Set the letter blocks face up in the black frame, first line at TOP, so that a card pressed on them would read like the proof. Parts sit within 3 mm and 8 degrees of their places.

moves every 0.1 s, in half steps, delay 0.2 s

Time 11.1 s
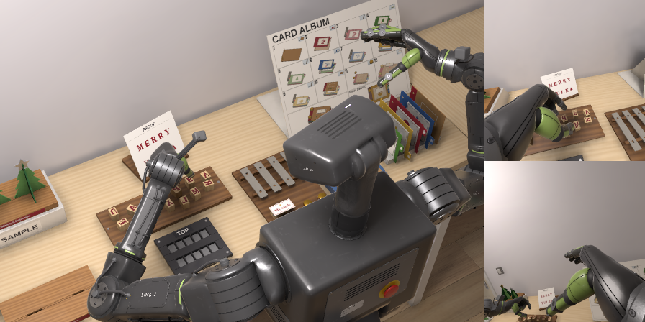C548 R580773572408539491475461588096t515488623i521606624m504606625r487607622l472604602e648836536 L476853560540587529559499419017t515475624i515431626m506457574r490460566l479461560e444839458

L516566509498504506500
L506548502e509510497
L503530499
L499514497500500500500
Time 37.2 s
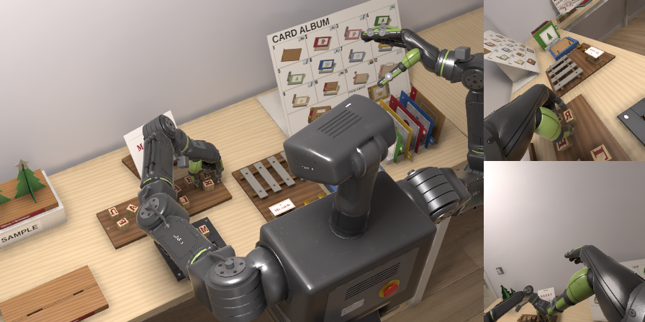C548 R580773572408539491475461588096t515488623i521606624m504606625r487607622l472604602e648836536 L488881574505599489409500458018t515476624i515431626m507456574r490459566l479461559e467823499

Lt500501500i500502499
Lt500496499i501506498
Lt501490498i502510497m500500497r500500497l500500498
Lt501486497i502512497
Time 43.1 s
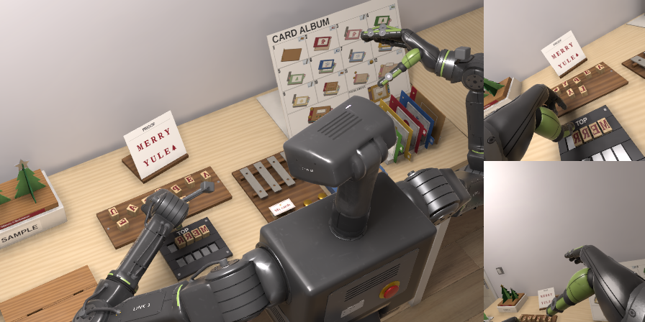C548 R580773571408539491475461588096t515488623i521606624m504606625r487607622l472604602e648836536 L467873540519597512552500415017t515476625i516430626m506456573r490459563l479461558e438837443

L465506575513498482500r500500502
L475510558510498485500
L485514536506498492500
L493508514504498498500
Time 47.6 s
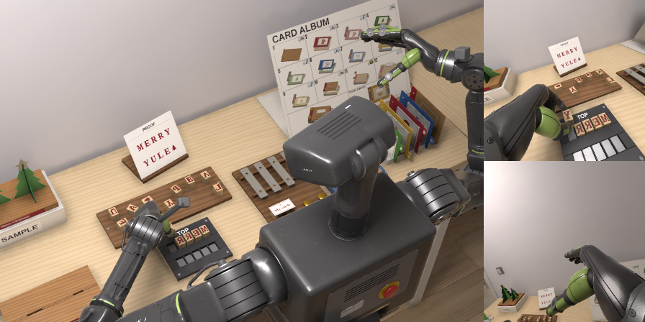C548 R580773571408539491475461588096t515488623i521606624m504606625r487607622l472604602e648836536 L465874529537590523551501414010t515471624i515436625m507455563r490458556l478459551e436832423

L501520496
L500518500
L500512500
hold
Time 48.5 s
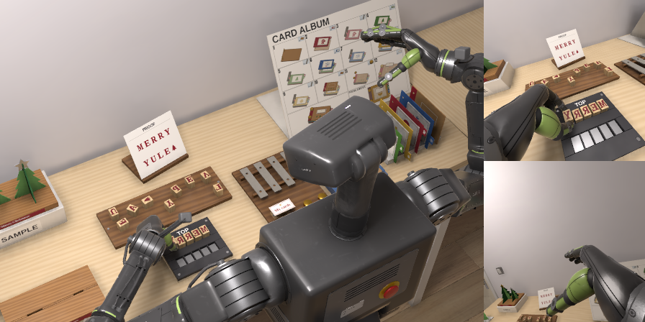C548 R580773571408539491475461588096t515488623i521606624m504606625r487607622l472604602e648836536 L466880525538590522550500413010t515471624i515436625m507455563r490458556l478459551e437832420

L501508498
L500510500
L498510499
L499508497
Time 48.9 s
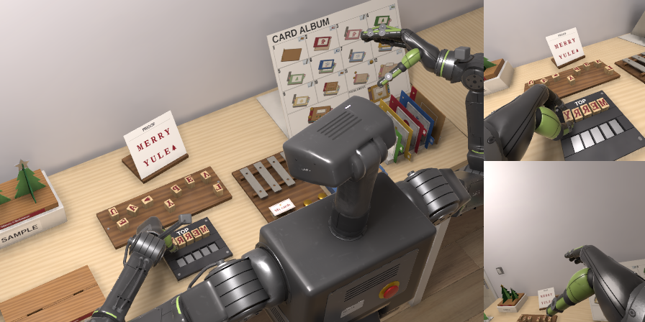C548 R580773571408539491475461588096t515488623i521606624m504606625r487607622l472604602e648836536 L466881525538590522550500413010t515471624i515436625m507455563r490458556l478459551e437833420

hold
hold
Lt501491498i501509498r500499499
L500496500t500497499i500503499r500499500
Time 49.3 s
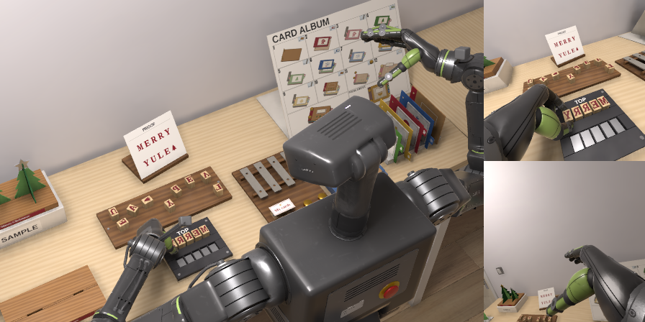C548 R580773571408539491475461588096t515488623i521606624m504606625r487607622l472604602e648836536 L466883525538590522550500413010t515471624i515436625m507455563r490458556l478459551e438833420

L500494500t500501500i500499500r500501500
Lt500503500i500497500r500501500
L499492497t500504500i500496500
L499488497
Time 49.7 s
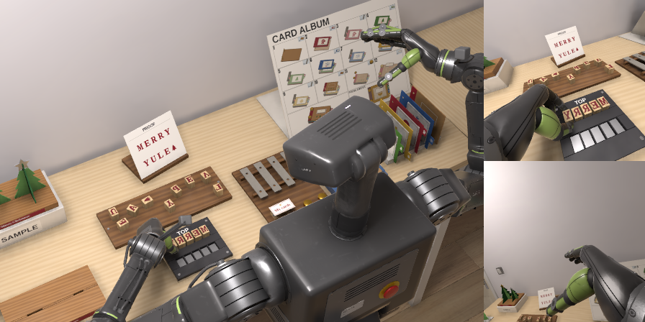C548 R580773571408539491475461588096t515488623i521606624m504606625r487607622l472604602e648836536 L466883526538590522550500413013t515473624i515435626m507455563r490458556l478459551e438833420

L498478499t500501500m500501504r500500503l500501502
L500470500m500502507r500501503l500502505
L501466513500498500500m500502507r500501507l500501504
L499468529500496500500m500502504
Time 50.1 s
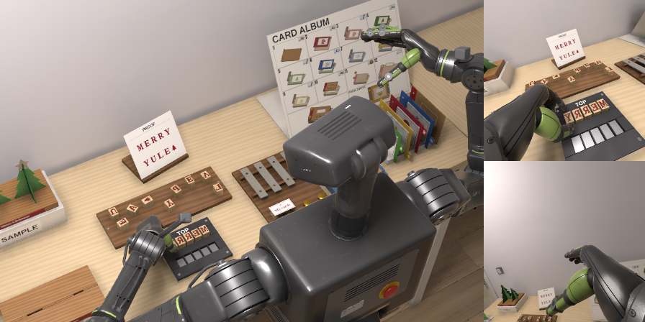C548 R580773571408539491475461588096t515488623i521606624m504606625r487607622l472604602e648836536 L466879525538590522550500413017t515476624i515431625m507456565r490459558l478460552e437832420

L497476557499492502500m500500502r500501503l501500502
L496486583499488502500m500500502r500500502
L497496595499488502500m500500502r500500502e520534597
L496504590498488503500m500500502r500500502l500500502e523524594
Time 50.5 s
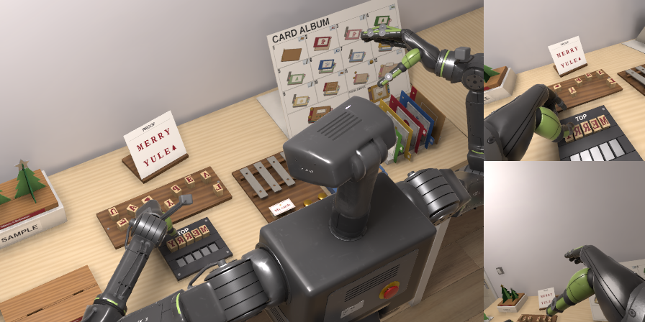C548 R580773571408539491475460588096t515488623i521606624m504606625r487607622l472604602e648836536 L466873535536590523554500416016t515475624i515431626m507458571r490460563l478461556e437835427

L498508567498490503500m500499502r500500502
L500512539501494503500l500500502
L500508514
Lm500499501
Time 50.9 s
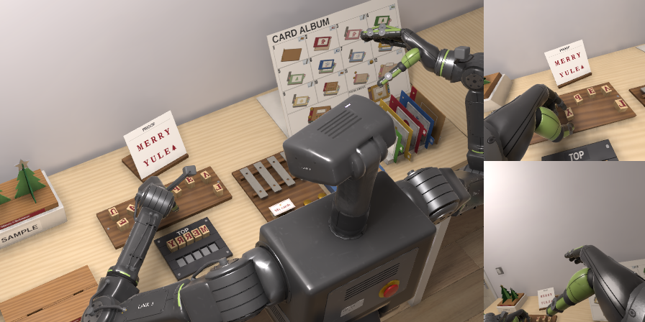C548 R580773572408539491475461588096t515488623i521606624m504606625r487607622l472604602e648836536 L465875553533591524560499420016t515475624i515431626m507458573r490460566l478461558e442841446

L498498496
hold
L498498499
L495502504
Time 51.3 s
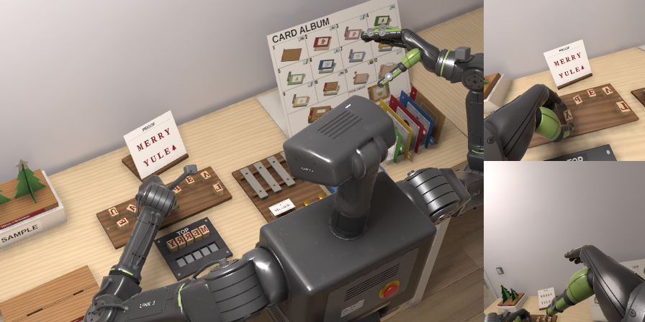C548 R580773571408539491475461588096t515488623i521606624m504606625r487607622l472604602e648836536 L465876554533591525561500421017t515475624i515431626m507457574r490460566l478461559e443842448

L492504509501502498500
L492508509
L492512504
L497514501
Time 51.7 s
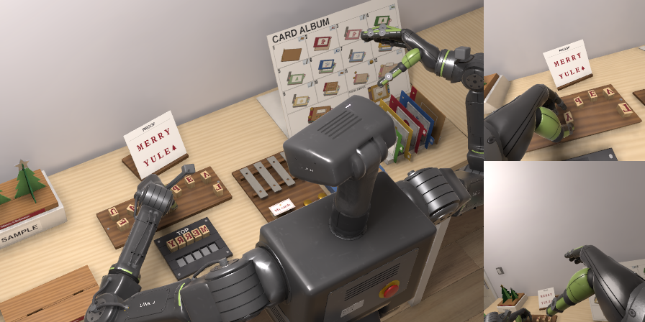C548 R580773572408539491475461588096t515488623i521606624m504606625r487607622l472604602e648836536 L464877555533591525560500420017t515475624i515431626m507457574r490460566l478461559e443842449

L499516497
L499514497
L498512499t500495500i500506500
hold
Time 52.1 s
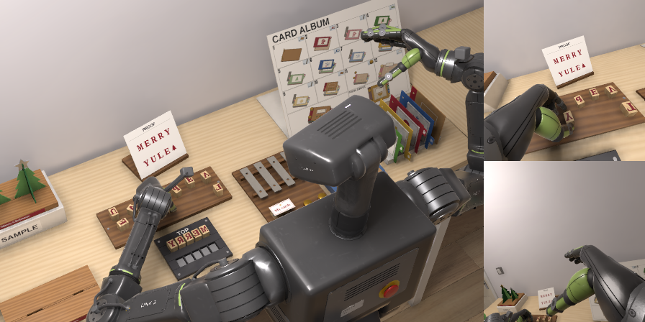C548 R580773572408539491475461588096t515488623i521606624m504606625r487607622l472604602e648836536 L463880556533591525560500420017t515475624i515431626m507457574r490460566l478461559e444843449

Li500506500
Lt500499500i500502500
Lt500495499i501507498m499500499r500500499
Lt501490497i502511496m500500497r500500497l501500497
Lt501487496i502512496
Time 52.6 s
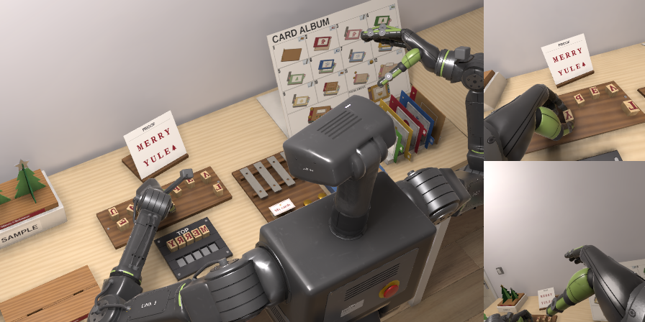C548 R580773572408539491475461588096t515488623i521606624m504606625r487607622l472604602e648836536 L463882556533591525560500420012t515472625i515435626m507457574r490460566l478461559e444843449

L501490498m500500497r500500497
L501480498t501487497i502511497m500500497r500500497l501500498
L499468497m500500497r500500497l500500498
L499462497m500500497r500500497l500500498
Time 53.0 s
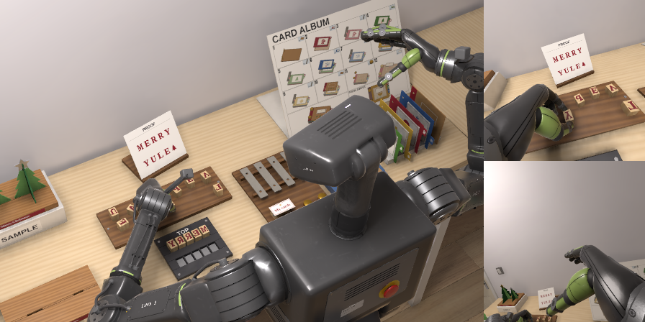C548 R580773572408539491475461588096t515488623i521606624m504606625r487607622l472604602e648836536 L463881556533591525560500420010t515472624i515437625m507456571r490460563l479461556e444843449

L502468494500508500500i501512497m500500497r500500497l500500498
L507478490500520500500
L515486481500538500500m500500497r500499498l500499498
L524490475500556500500
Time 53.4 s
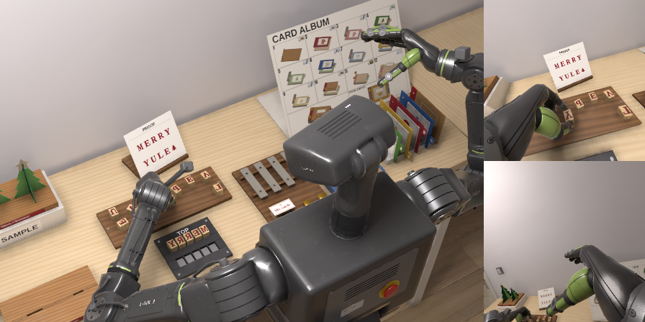C548 R580773572408539491475461588096t515488623i521606624m504606625r487607622l472604602e648836536 L463875556534591524558500419010t515471624i516436625m507456567r490460560l479461554e442841449

L529494469500562500500
L533496467501562498500m500499498r500499498l500499499
L537498465501564498500
L536498462500564500500
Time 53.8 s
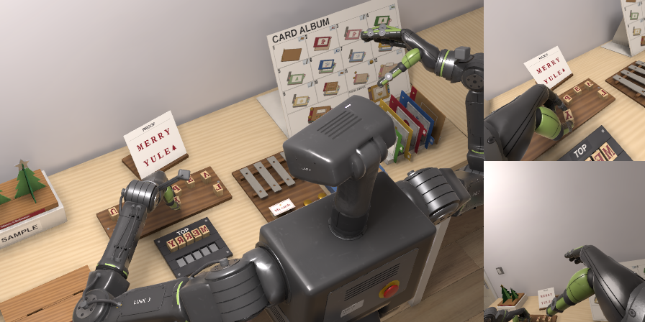C548 R580773572408539491475461588096t515488623i521606624m504606625r487607622l472604602e648836536 L469873551540591510525500403010t515471624i515436626m507456564r490459558l479460552e438835447

L538498463500562500500r499498499
L538498463500562500500
L538498463500564500500
L539498464500564500500
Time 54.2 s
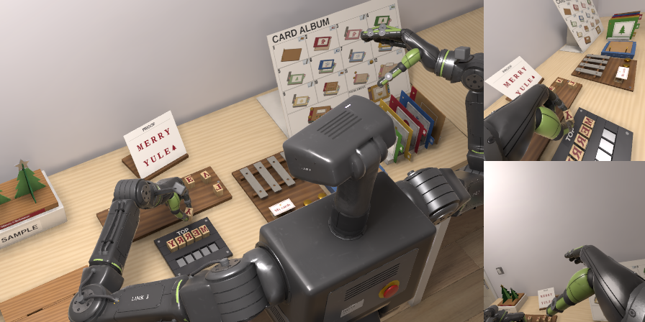C548 R580773572408539491475461588096t515488623i521606624m504606625r487607622l472604602e648836536 L477873542540591491478500402010t515471624i515436626m507455563r490458556l478459551e437833449

L539498464500562500500
L539498464500562500500
L536498466500562500500
L531498470500562500500
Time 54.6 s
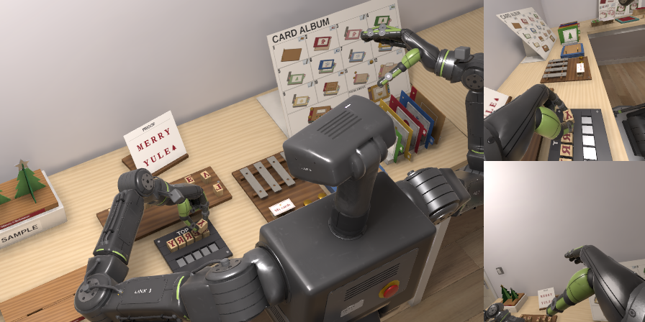C548 R580773572408539491475461588096t515488623i521606624m504606625r487607622l472604602e648836536 L485873534531591474435500424010t515471624i515436626m507455563r490457556l478459551e439833456

L524498480500562500500e521490558
L516498487500562500500
L509496494500562500500
L507498497499562502500
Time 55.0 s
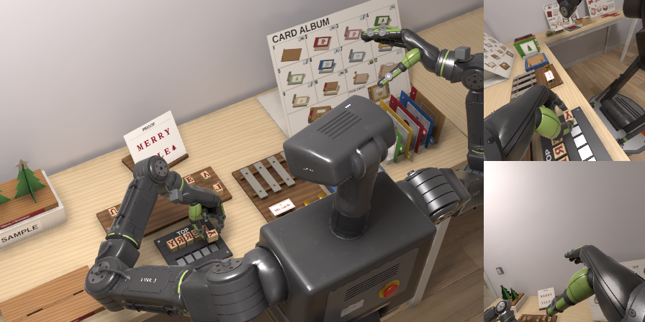C548 R580773572408539491475461588096t515488623i521606624m504606625r487607622l472604602e648836536 L492873528516591463407500462010t515471624i515436626m507455563r490457556l478459551e443833467

L506498499499562502500
L504498498500562500500e528464561
L505496496500562500500e521446558
L505496496500560500500e523444555
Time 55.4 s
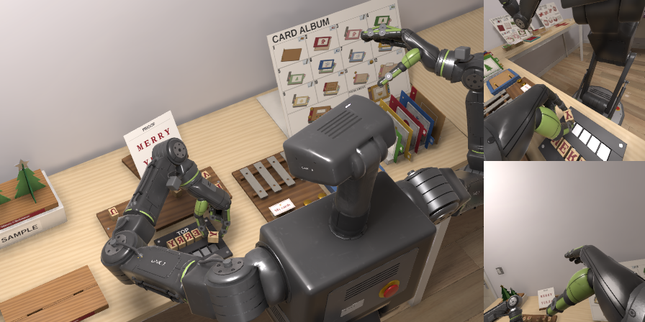C548 R580773572408539491475461588096t515488623i521606624m504606625r487607622l472604602e648836536 L493872527496591459400500509010t515471624i515436626m507455563r490457556l478459551e450830481

L505498496500562500500e528444554
L503498495500562500500e531442550
L503502495500562500500e532450542
L503504495500558500500e534462536
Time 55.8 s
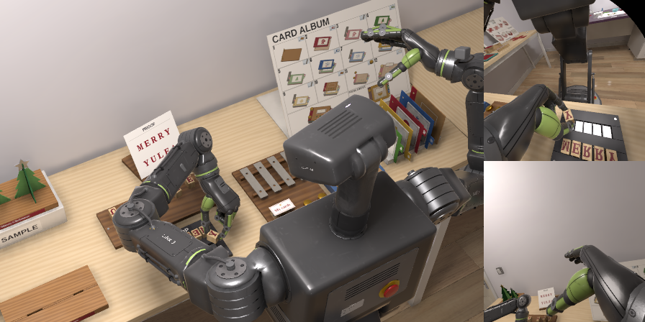C548 R580773572408539491475461588096t515488623i521606624m504606625r487607622l472604602e648836536 L493872527478591466416500554010t515471624i515436626m507455563r490457556l478459551e455818493

L502510494500544500500e528472527
L501514496500526500500
L499516497500512500500
L499516497
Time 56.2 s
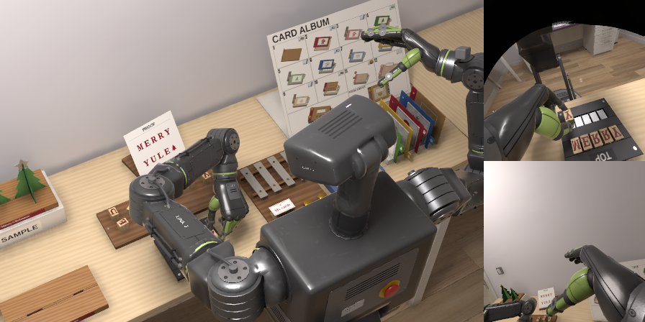C548 R580773572408539491475461588096t515488623i521606624m504606625r487607622l472604602e648836536 L493874527466591477445500584010t515471624i515436626m507455563r490457556l478459551e462809501

L499514497
L499512497
hold
hold
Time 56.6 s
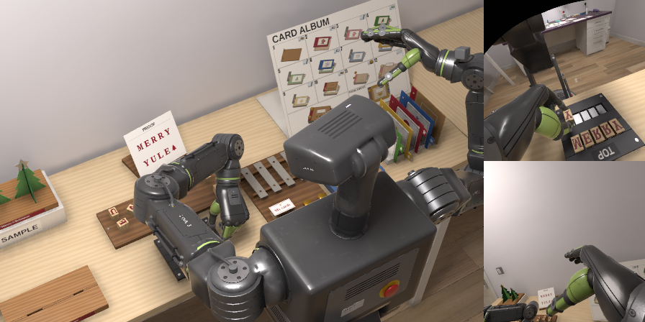C548 R580773572408539491475461588096t515488623i521606624m504606625r487607622l472604602e648836536 L493878527464591479450500586010t515471624i515436626m507455563r490457556l478459551e463810502

hold
L499500497
L500506500501498498500
L502508501501496498500
L502508501
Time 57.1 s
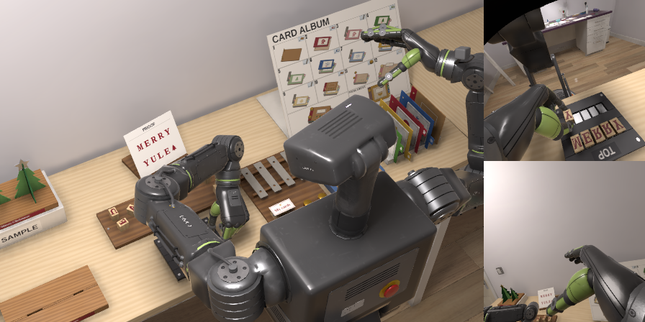C548 R580773572408539491475461588096t515488623i521606624m504606625r487607622l472604602e648836536 L493879527464591479450500586010t515471624i515436626m507455563r490457556l478459551e464811502

L501508498
L499510497
L498510496
L499506497
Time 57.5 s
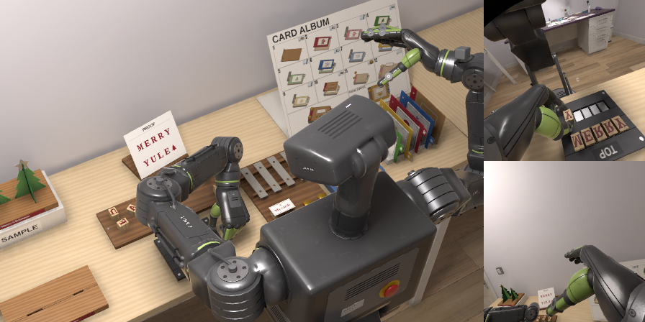C548 R580773572408539491475461588096t515488623i521606624m504606625r487607622l472604602e648836536 L494881527465591479448500586010t515471624i515436626m507455563r490457556l478459551e464813502

hold
hold
Lt501490497
L498496499t500495499i501505499
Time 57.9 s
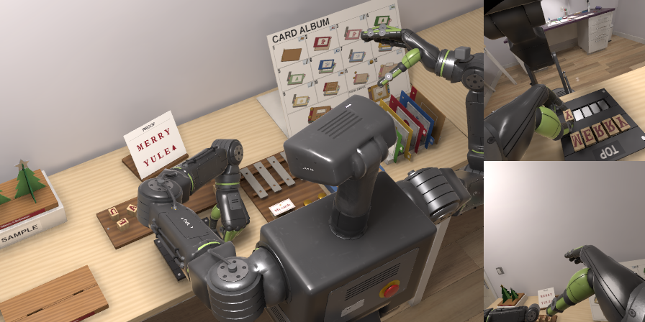C548 R580773572408539491475461588096t515488623i521606624m504606625r487607622l472604602e648836536 L494883527465591479448500586010t515471624i515436626m507455563r490457556l478459551e465814502

Lt500501500i500499500
L499494497t500503500i500497500
L499492497t500505500i500496500
L499488497
